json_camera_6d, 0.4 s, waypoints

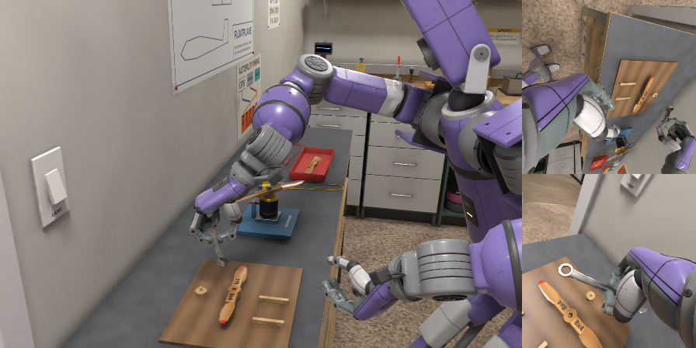R -94 139 954, -5 96 29, -98 1 -19, 2, tips 17 34 107, 18 56 108, 7 45 63, -10 43 56. L 120 167 800, -54 -30 79, 1 -94 -34, 30, tips 15 -24 125, 24 -69 126, 6 -69 125, -10 -40 66. Base. Camera 583, 1 -94 -35
{"right": {"position": [-0.094, 0.139, 0.954], "rotation": [0.182, 0.294, -0.938, -0.982, 0.009, -0.188], "gripper": 0.002, "thumb": [0.017, 0.034, 0.107], "index": [0.018, 0.056, 0.108], "middle": [0.007, 0.045, 0.063], "ring": [-0.010, 0.043, 0.056]}, "left": {"position": [0.120, 0.167, 0.800], "rotation": [-0.843, 0.175, -0.508, 0.012, -0.939, -0.344], "gripper": 0.030, "thumb": [0.015, -0.024, 0.125], "index": [0.024, -0.069, 0.126], "middle": [0.006, -0.069, 0.125], "ring": [-0.010, -0.040, 0.066]}, "base": [0.000, 0.000, 0.000]}

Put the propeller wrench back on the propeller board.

{"right": {"position": [-0.112, 0.161, 0.927], "rotation": [-0.330, 0.230, -0.915, -0.942, -0.142, 0.304], "gripper": 0.001, "thumb": [0.017, 0.039, 0.104], "index": [0.019, 0.051, 0.106], "middle": [0.007, 0.045, 0.064], "ring": [-0.010, 0.043, 0.056]}, "left": {"position": [0.120, 0.166, 0.800], "rotation": [-0.844, 0.172, -0.508, 0.013, -0.940, -0.341], "gripper": 0.031, "thumb": [0.016, -0.025, 0.125], "index": [0.023, -0.070, 0.126], "middle": [0.006, -0.069, 0.125], "ring": [-0.010, -0.040, 0.065]}, "base": [0.000, 0.000, 0.000]}
